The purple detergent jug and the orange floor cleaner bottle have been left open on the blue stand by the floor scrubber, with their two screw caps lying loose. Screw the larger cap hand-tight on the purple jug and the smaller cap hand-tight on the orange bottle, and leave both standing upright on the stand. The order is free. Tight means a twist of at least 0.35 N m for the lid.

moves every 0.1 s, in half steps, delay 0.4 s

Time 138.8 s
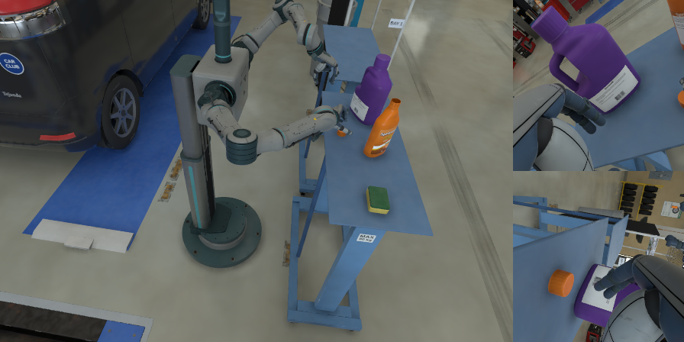C547 R600693494582555513484500599073t515504622i524592622m506592623r491531578l482533570e496656415 L581670537499600501402499481052t515485622i524419623m506419623r492469578l482468570e539627618

R521498454503492481500 L546544437500508498500e531530442
R518498462503494483500 L538536447500506498500e523526454
R516498473502496487500 L528528461498506498500
R511498482501496492500 L520520472
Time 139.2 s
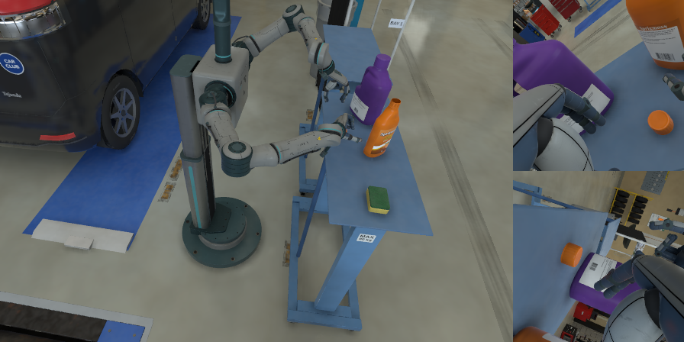C547 R606691483589541522477499597073t515504622i524592622m506592623r491531578l482533570e493665413 L592682520499600501401499488052t515485622i524419623m506419623r492469578l482468570e550632604

L510508488
R500498498500500498500 L504502497
hold
R500500500
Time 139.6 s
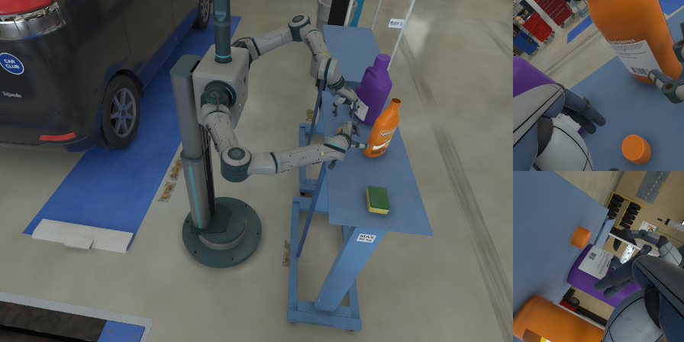C547 R610691475592530526472500596073t515504622i524592622m506592623r491531578l482533570e493670413 L600689509499600501400499492052t515485622i524419623m506419623r492469578l482468570e555638593

hold
Rt500494501i500508498m500503499r500501502
Rt499480499i499522492m500515496r498511518l499503509
Rt499468492i498530485m499527490r494544536l493523528
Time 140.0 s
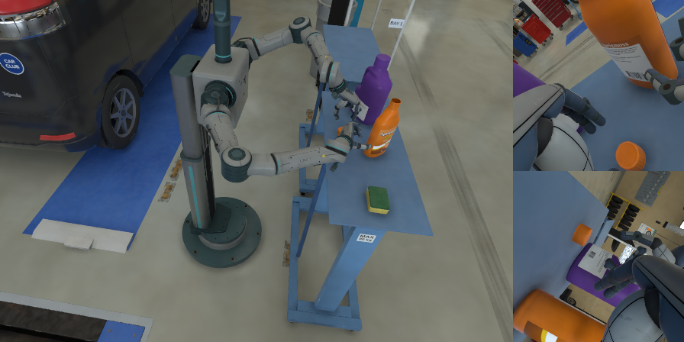C547 R610690474592528528471500596073t515504622i524592622m506592623r491531578l482533570e493670413 L601691507500600500400500494052t515485622i524419623m506419623r492469578l482468570e555639591

Rt499468485i497530480m498533484r495578529l488562528
Rt499478485i498518485r495584507l485582503
Rt500489489i499510489m499512491r500557491l492569481
Rt501496494m500507494r503525489l498533480
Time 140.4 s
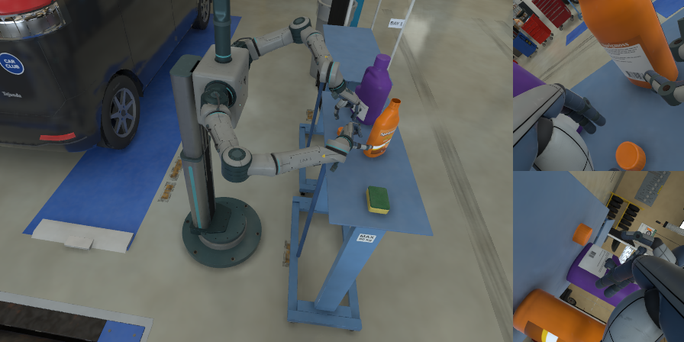C547 R611690474592528528471500596086t515497623i524600620m506596622r491533583l481533572e493670413 L602691507500600500400500494052t515485622i524419623m506419623r492469578l482468570e555639591

Ri500502497r503513491l501512487
R502502500t501506504i500489509m500493507r501497504l504496505 L500502500i500501500m500501500
R513504504t501510509i500486511m500488510r500492508l504494507 L500512500
R526508510t500512509i500487510m500488510r500489509l503491509 L502524500
